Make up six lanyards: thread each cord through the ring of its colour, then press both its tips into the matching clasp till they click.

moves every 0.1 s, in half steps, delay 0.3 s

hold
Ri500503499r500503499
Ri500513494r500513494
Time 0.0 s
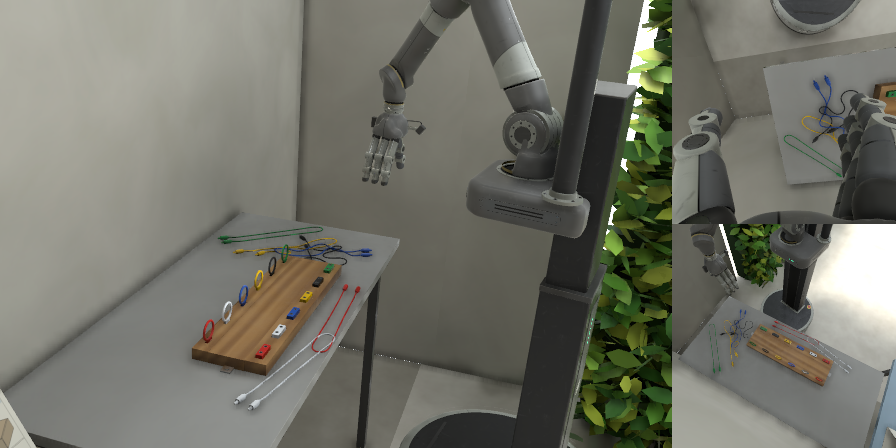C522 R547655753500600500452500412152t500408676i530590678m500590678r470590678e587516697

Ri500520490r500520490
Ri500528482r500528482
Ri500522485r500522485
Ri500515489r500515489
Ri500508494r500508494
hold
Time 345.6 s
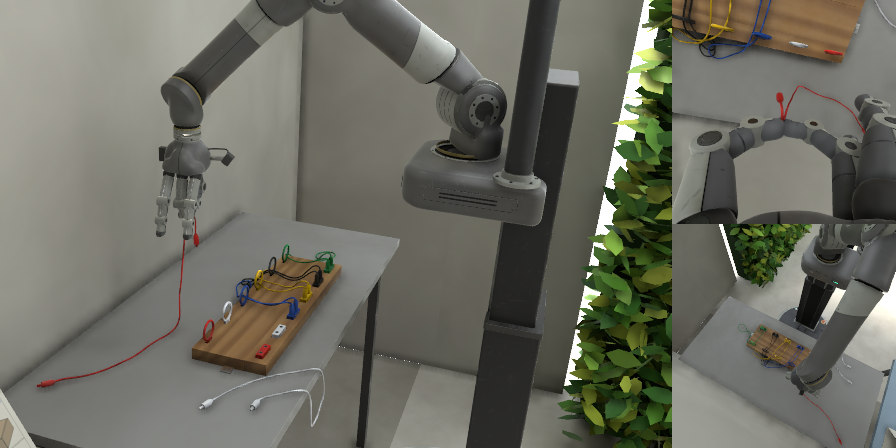C522 R425649620500600500484500401000t500490658i530595677m500507660r470594676e497517596

R523566577501494502500
R524560582502496500500e481534553
R525554584500494500500e484534558
R526548588500492502500e491528566
R530542591500494502500
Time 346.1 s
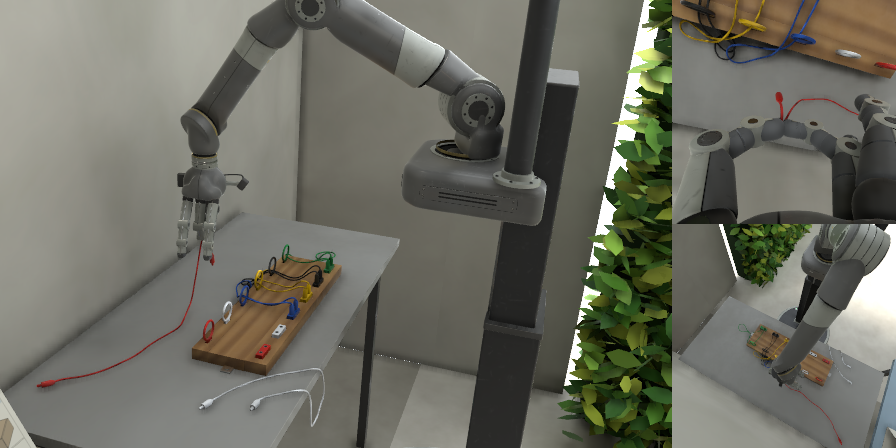C522 R430670640500600500490500400000t500490658i530595677m500507660r470594676e489527611

R532538592500494500500
R530534591500492500500
R528532589500494502500
R531530587500496502500e508526562
R532528584502496500500e508526553
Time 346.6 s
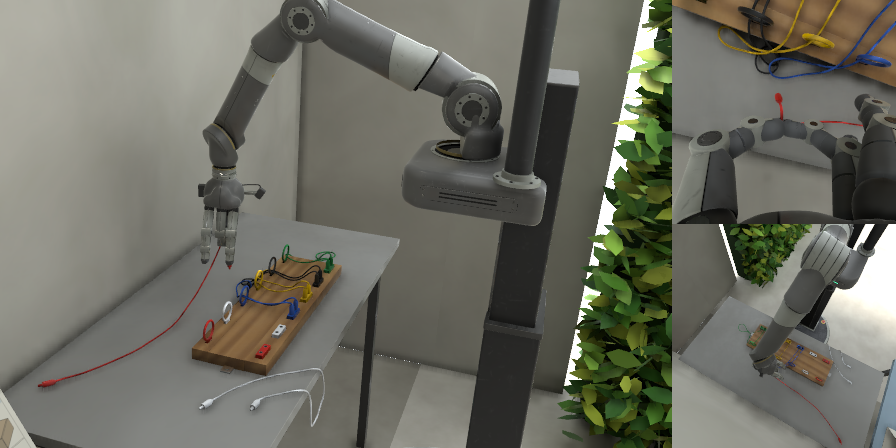C522 R438683665501600500496500400000t500490658i530595677m500507660r470594676e487536629

R529524577502494500500e511524556
R528520574e513524557
R523520569500498500500e512526546
R514520561500496500500
R502520552
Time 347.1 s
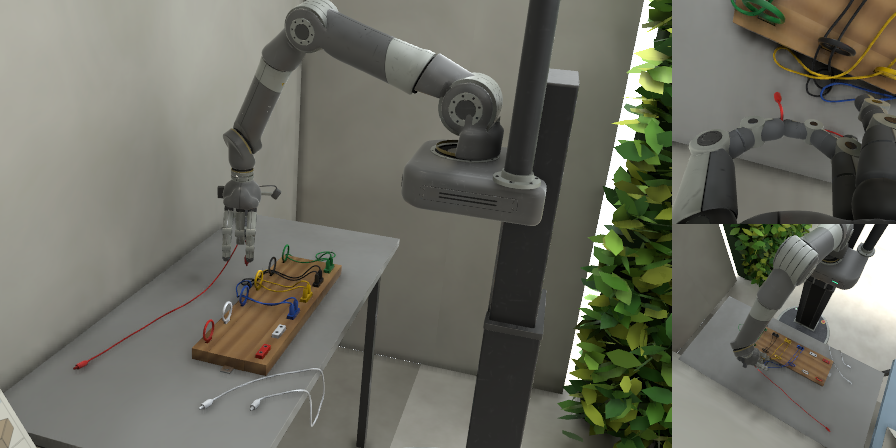C522 R446691686500600500501500400000t500490658i530595677m500507660r470594676e489543647

R494522544502498500500
R483524537502496500500
R474524533
R467526527500498500500
R462526522500496500500
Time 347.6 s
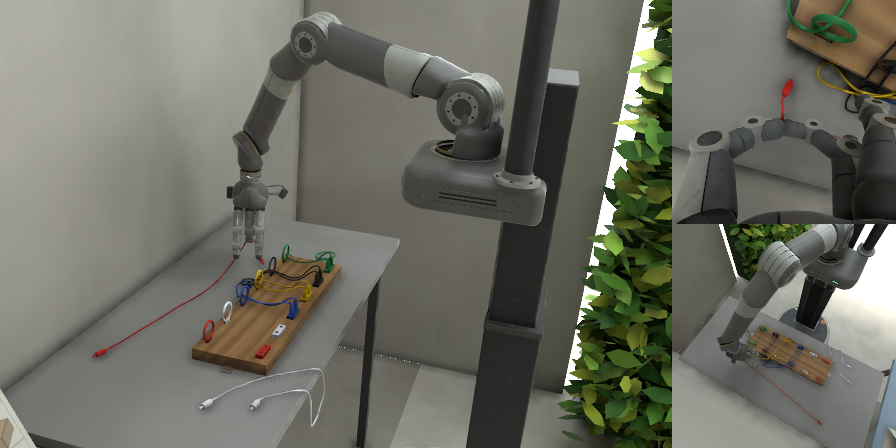C522 R449698705500600500505500400000t500490658i530595677m500507660r470594676e491552658

R465522518
R470518515501498502500
R476516513501498502500
R481512510
R488508507500498500500
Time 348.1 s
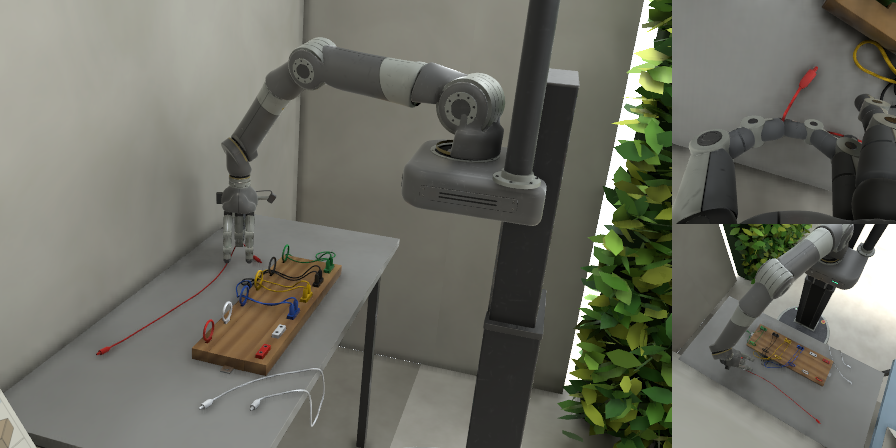C522 R440704712501600500508500400000t500490658i530595677m500507660r470594676e491567661

R493504504
R498502501t500517487i500508496m500473478r500508496
Rt500502496i500520488m500494493r500520489
R500500500t500490500i500521487m500511500r500519489
Rt500489500i500516489m500514500r500520487
